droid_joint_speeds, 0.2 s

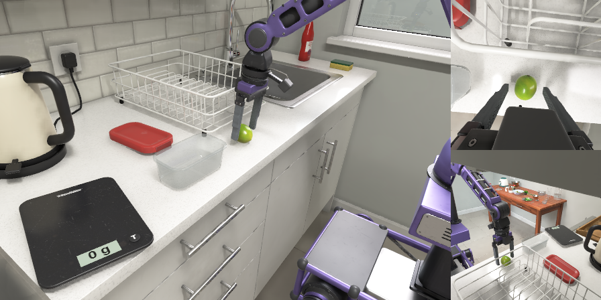R joints -33 29 -17 99 9 47 12, 518 172 34, 11 0 -99, 1 -100 0, 74. Torso joints 91. Camera 121 823 405, 50 -71 -50, -80 -59 5

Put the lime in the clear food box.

[0.00, 0.02, 0.01, 0.02, 0.01, -0.04, 0.00, 0.07, 0.000]
